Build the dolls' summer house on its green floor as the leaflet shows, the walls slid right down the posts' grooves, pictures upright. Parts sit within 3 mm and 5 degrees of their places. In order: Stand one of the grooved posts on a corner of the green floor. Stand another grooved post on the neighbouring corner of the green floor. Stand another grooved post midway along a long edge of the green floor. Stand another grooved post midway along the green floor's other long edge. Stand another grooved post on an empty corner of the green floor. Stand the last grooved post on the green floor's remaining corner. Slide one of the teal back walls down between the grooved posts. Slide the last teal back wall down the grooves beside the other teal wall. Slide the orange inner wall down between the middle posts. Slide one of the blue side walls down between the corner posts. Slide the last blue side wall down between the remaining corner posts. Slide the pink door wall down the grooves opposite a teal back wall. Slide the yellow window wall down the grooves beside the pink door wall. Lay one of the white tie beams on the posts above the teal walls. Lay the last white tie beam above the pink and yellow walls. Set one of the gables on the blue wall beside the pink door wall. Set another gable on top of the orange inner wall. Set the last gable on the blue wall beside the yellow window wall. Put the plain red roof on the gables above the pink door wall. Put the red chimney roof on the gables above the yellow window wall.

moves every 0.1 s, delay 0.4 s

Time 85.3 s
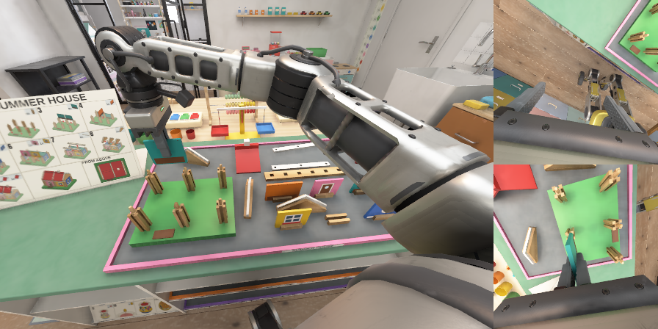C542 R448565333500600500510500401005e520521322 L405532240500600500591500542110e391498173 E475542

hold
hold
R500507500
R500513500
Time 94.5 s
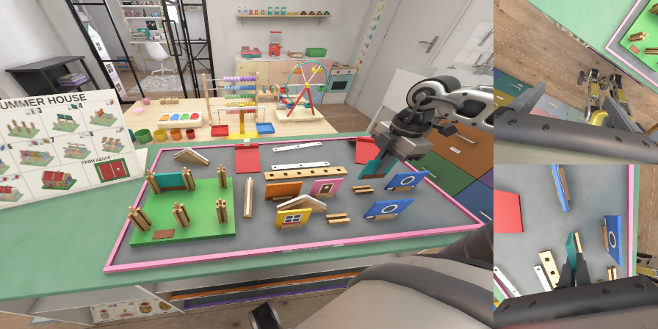C542 R594584336500600500511500401005e622530269 L405532240500600500591500542110e391498173 E475542

R461478500
R454485501
R449492501
R448494500
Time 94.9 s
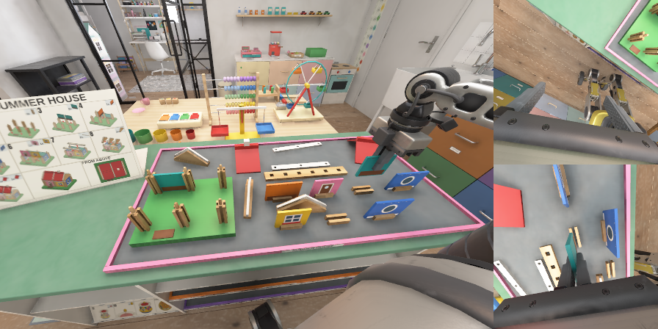C542 R589579336500600500510500401005e621530272 L405532240500600500591500542110e391498173 E475542

R448495500
R448495500
R448495500
R449495500e470495536 Le500500500
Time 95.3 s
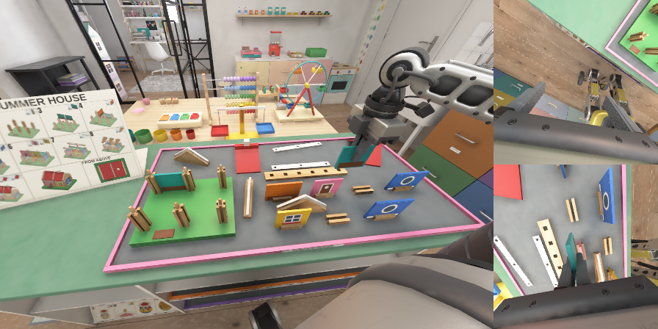C542 R567572336500600500511500401005e615530288 L405532240500600500591500542110e391498173 E475542

R449494500
R448494500
R448495500
R448495501
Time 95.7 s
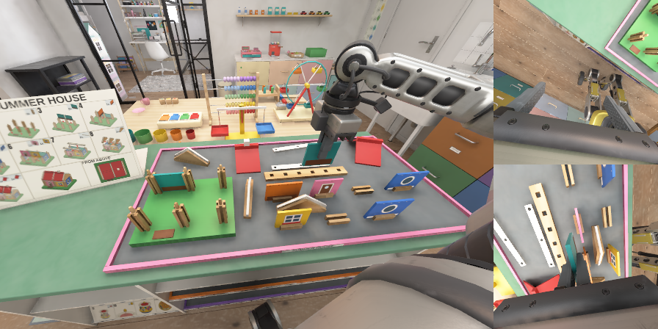C542 R543569336500600500511500401005e604529305 L405532240500600500591500542110e391498173 E475542

R448494500
R449494500
R449495500
R448496500e452492513
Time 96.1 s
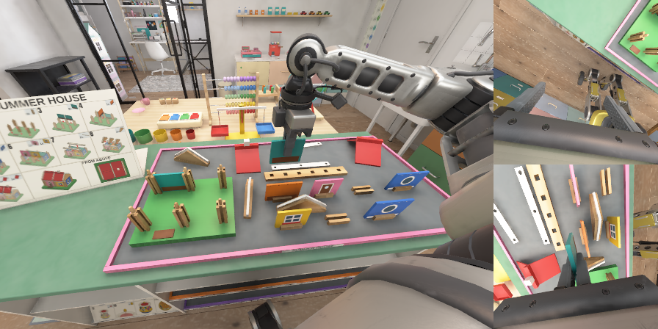C542 R520567336501600500510500401005e585527319 L405532240500600500591500542110e391498173 E475542

R448497500e451493509
R448499500e451495505
R452502501e454498502
R458505501e461499499
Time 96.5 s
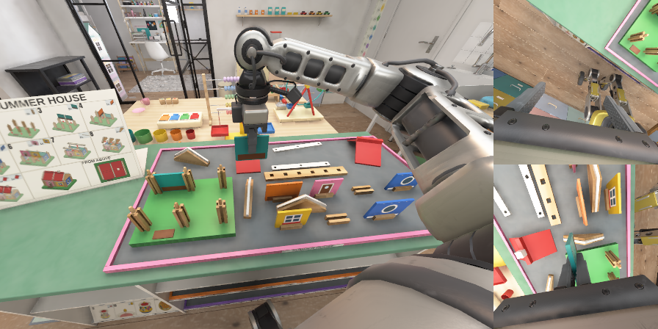C542 R500565336501600500510499401005e569526326 L405532240500600500591500542110e391498173 E475542

R470510500
R484514500
R494512501
R499506501
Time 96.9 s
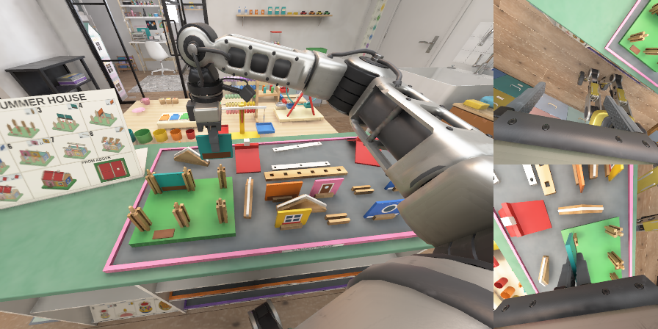C542 R475565336501600499510499401005e543524328 L405533240500600500591500542110e391499173 E475542

hold
hold
hold
R500507500
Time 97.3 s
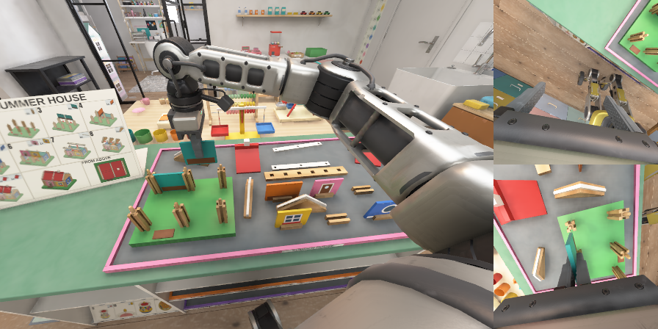C542 R468569336500600500510500401005e539525328 L405532240500600500591500542110e391498173 E475542

R500513500499500501500
R501514500
R501510500
R500505500
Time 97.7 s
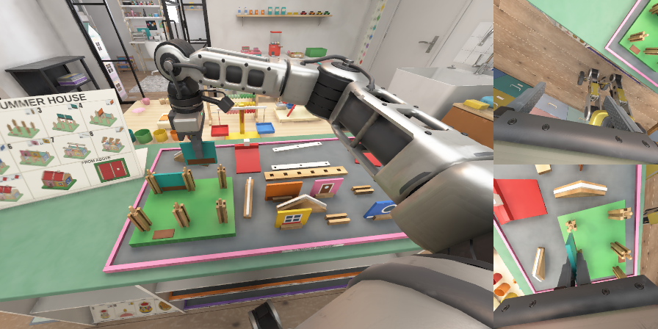C542 R469570336500600500511500401005e539525328 L405532240500600500591500542110e391498173 E475542

hold
hold
hold
hold
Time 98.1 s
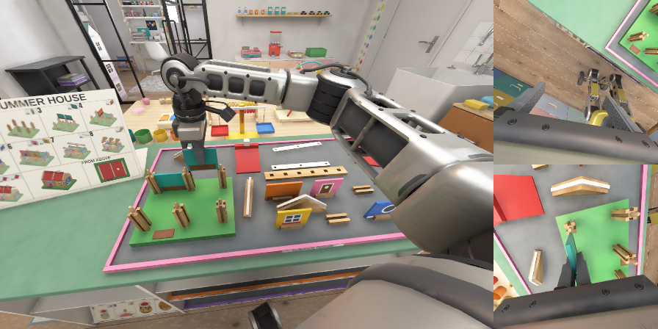C542 R469575336499600499511499401005e540528328 L405532240500600500591500542110e391498173 E475542

R500500499501500500500
hold
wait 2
R500503500
R500506500
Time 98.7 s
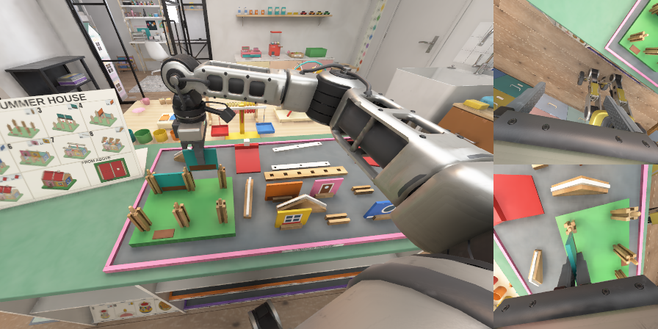C542 R469575336499600500511500401005e540528328 L405532240500600500591500542110e391498173 E475542

R500505500
R500502500
hold
hold
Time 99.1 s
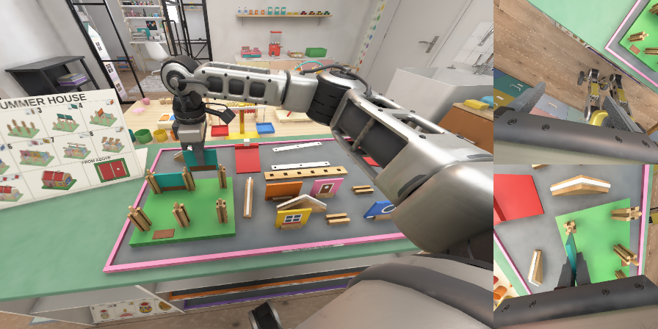C542 R469576336499600500511500401005e540528328 L405532240500600500591500542110e391498173 E475542

R500505500
R500512500
R500520500
R500525500
R500526500
